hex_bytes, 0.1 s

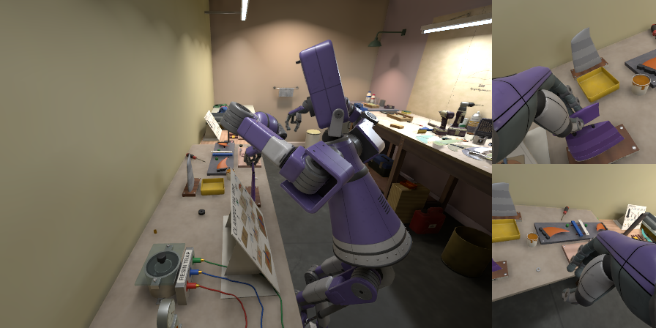R 269 351 1254, -13 98 -15, -75 1 66, 29, tips 15 25 125, 24 69 126, 7 69 125, -10 41 66. L 37 476 1043, -2 96 28, 100 1 3, 5, tips 15 -35 124, 23 -55 125, 6 -56 125, -10 -43 56. Base. Camera 698, 0 42 91, 100 -1 0

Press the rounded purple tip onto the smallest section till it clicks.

800800800800800800B2C8008008008008008008008008008008008008148038168087FD803FFF800800800800800800800800800800800800800800800
